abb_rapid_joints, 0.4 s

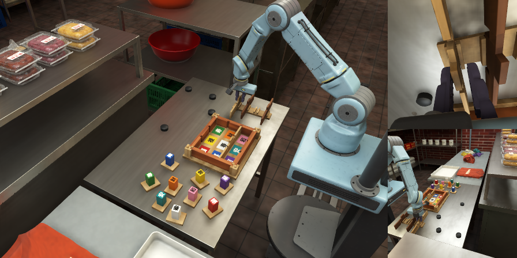R joints 11 50 -10 107 11 29 46, 532 -154 57, -1 0 -100, -100 -4 1, 18. Torso joints 503. Camera 142 1046 938, 35 -67 -66, -88 -48 3
MoveAbsJ [10.7,49.7,-10.3,107.1,10.9,29.2,46.3], vmax, fine, tool0;
g_MoveTo 18.1;
Set_torso [502.9];

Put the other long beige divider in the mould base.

MoveAbsJ [10.6,49.8,-10.3,107.0,10.9,29.2,46.3], vmax, fine, tool0;
g_MoveTo 0.1;
